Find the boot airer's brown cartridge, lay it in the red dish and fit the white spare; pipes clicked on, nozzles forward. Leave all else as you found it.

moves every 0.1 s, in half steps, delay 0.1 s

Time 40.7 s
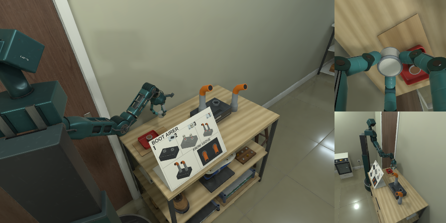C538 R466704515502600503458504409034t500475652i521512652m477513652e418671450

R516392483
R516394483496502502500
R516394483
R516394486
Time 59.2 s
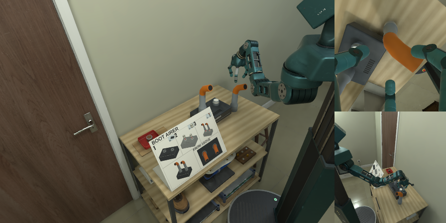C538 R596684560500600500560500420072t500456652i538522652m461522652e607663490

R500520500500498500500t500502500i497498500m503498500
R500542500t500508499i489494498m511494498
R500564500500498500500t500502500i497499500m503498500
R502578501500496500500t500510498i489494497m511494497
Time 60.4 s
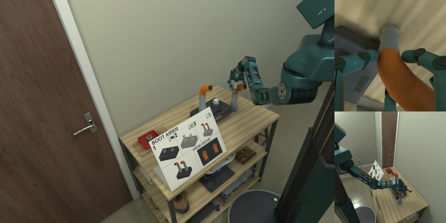C538 R596709560500600500562500422042t500470651i525514651m475514651e608673483

Rt500504500i495497499m505497499
Rt500519493i476486489m524486489
Rt500530485i462478476m538478475
Rt500530483i462478472m538478471
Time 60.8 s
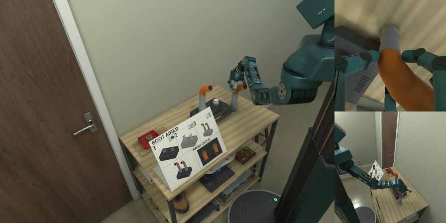C538 R596709560500600500562500422037t500474651i523513651m477513651e608673483

Ri463479473m537478472
Rt500528484
hold
Rt500528485
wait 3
R500476500
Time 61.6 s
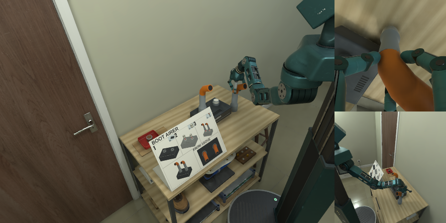C538 R596709560500600500562500422036t500475650i523513651m478513651e608673483

R500452500
R498426499
R494410498
R478404499
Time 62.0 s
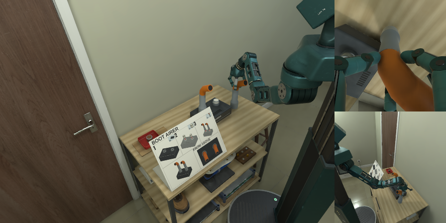C538 R596697560500600501562501422036t500475650i523513651m478513651e607668487

R460410498
R435428497500502500500
R416450496
R403466493502502501500
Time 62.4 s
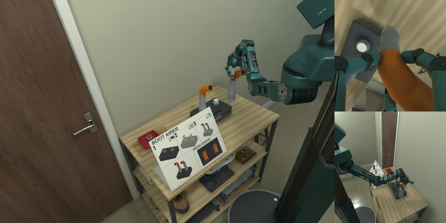C538 R588681560500600501562501421036t500475650i523513651m478513651e602661491

R403478493
R415494494502502501500
R434512496
R464524498
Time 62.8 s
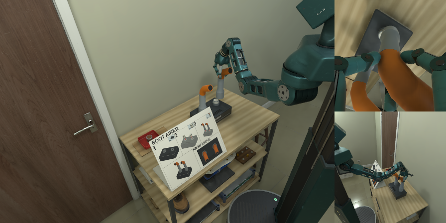C538 R565677558499600502560502420036t500475650i523513651m478513651e589658491

R488530499
R500530500
R501524498
R501512498
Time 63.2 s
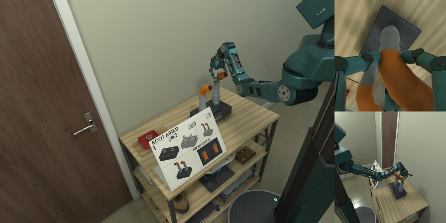C538 R563683558499600502560502420036t500475650i523513651m478513651e588661489

R500502500
hold
hold
R501500498
R500504497
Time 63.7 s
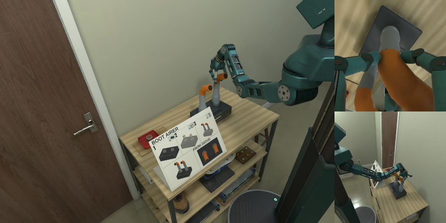C538 R563684558499600502560502420036t500475650i523513651m478513651e588661488

R500506497
R500508500
R500510500
R501510498
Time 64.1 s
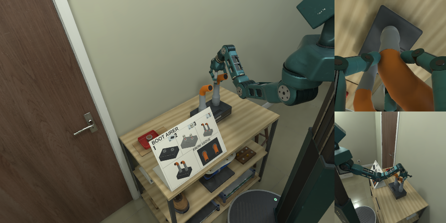C538 R563686558499600502560502420036t500475650i523513651m478513651e589662488

R501510498
R500514497
R498514499
R499510502
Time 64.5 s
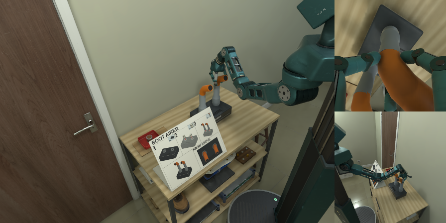C538 R563688558499600502560502420036t500475650i523513651m478513651e589664487

R500508500
R500508497t500527485i462479472m538479472
R498510499
R500510500
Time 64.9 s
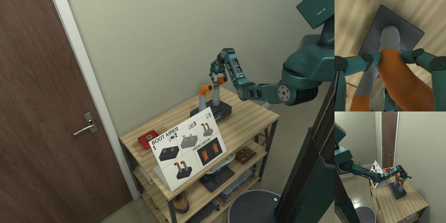C538 R563691558499600502560502420036t500475650i523513651m478513651e589665487

R500514500i463479473m537480473
R500518500
R500522500
R500528500
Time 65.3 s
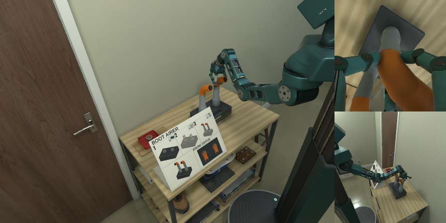C538 R562691558498600503560503420035t500475650i523513650m478513650e589665486

R498532499
R500536497
R498538499
R498542499
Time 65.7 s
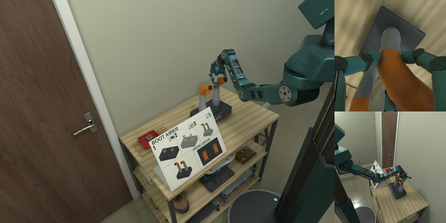C538 R563691558498600504560504420035t500474650i523513650m478513650e589665486

R497504508498500499500
hold
hold
hold
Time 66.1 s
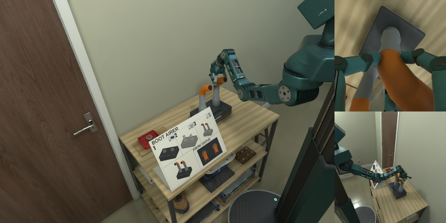C538 R562691558499600503560503420035t500475650i523513650m478513650e589665486

R498506503502500501500
hold
hold
R499498502
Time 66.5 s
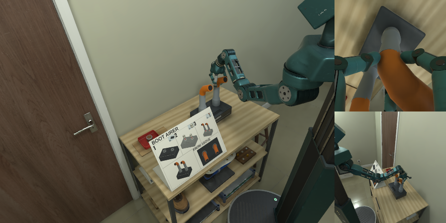C538 R563691558498600504560504420035t500475650i523513650m478513650e589666486

R498492499
R498492499
hold
R500492497
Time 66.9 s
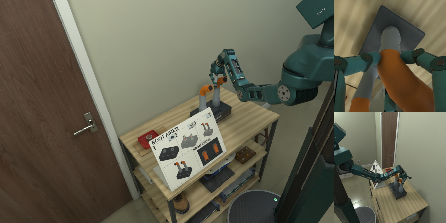C538 R563691558499600503560503420035t500475650i523513650m478513650e589666486

hold
Rt500522489i471483482m529483482
R498494499t500508497i489494496m511494496
Rt500499500i500500501m500500501
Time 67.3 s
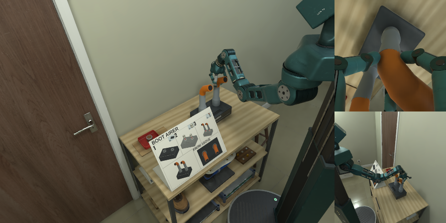C538 R563691558498600503560504420036t500474650i523513651m478513651e589666486

Rt500499500i501500500m499500500
Rt500498499i501500499m499501499
Rt500498500i501500499m499501499
Rt500494501i504502500m495503500
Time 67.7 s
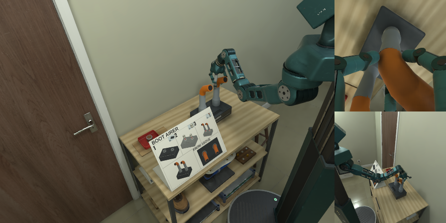C538 R562690558498600504560504420041t500472650i526515651m475514651e589666486

R501502498t500487502i511507500m488507501
R501498498t500485501i515508500m486508501
R501482498t500488501i511506501
R500462500i505503501
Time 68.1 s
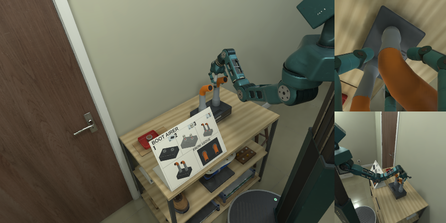C538 R562689558498600504560504420068t500458652i537521652m464521652e589665486

R500444500
R501428498
R502412497
R503404492
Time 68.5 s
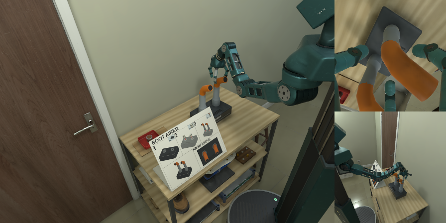C538 R563676558498600504560504420075t500454652i540523653m461523652e588657491

R507418478507498500500
R511442461516494505500
R517466443525490506500
R521478431531488505500
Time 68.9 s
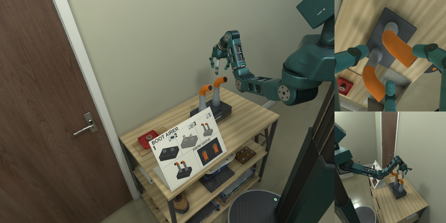C538 R564660552496599513563513423075t500454652i540523653m461523652e589659490

R524488423532488507500
R525492422532488507500
R526494420531488505500
R524494423530488507500
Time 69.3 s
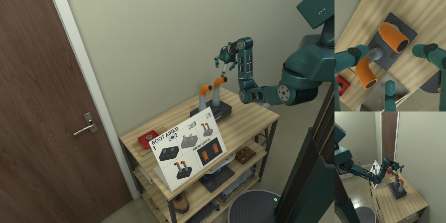C538 R569656536488592538568535435075t500454652i540523653m461523652e593673481

R519496440525490506500
R514498458518492503500
R507500478
hold
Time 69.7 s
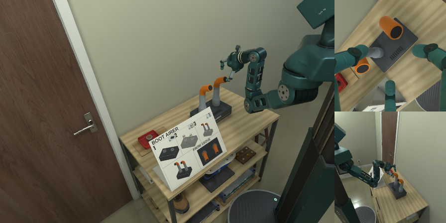C538 R573655524482583552570548447075t500454652i540523653m461523652e597680476

R500500500
R500500500500500500500
hold
hold
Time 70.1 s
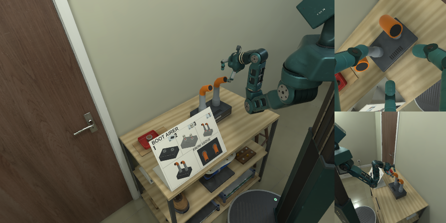C538 R573655524482584552570548447075t500454652i540523653m461523652e597680476

hold
hold
hold
hold
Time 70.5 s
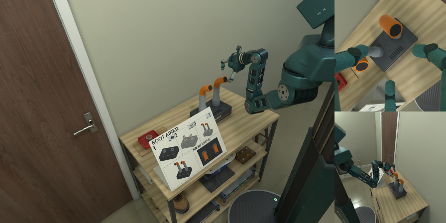C538 R573655524482584552570548447075t500454652i540523653m461523652e597680476

hold
hold
hold
hold
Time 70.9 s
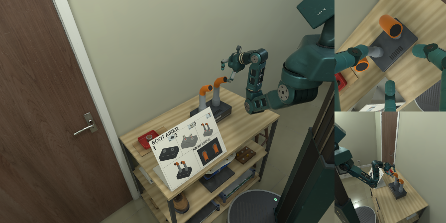C538 R573655524482584552570548447075t500454652i540523653m461523652e597680476

hold
hold
hold
hold
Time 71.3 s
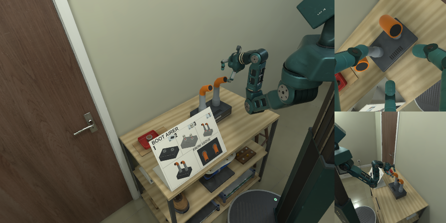C538 R573655524482584552570548447075t500454652i540523653m461523652e597680476

done
